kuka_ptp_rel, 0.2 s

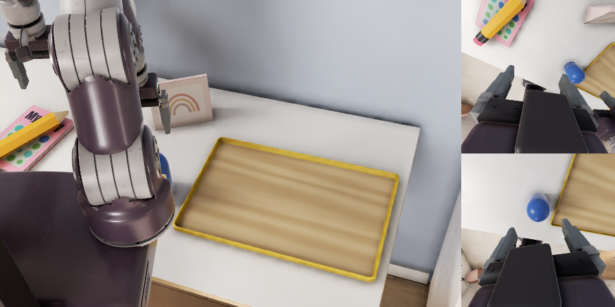R joints -10 20 37 99 0 24 5, 409 -138 209, -2 1 -100, 7 -100 -1, 94. L joints -16 30 21 86 0 42 15, 489 61 276, 0 0 -100, 0 -100 0, 94. Torso joints 706. Base. Camera -473 -416 1053, 69 8 -72, 4 -100 -7

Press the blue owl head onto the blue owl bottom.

END
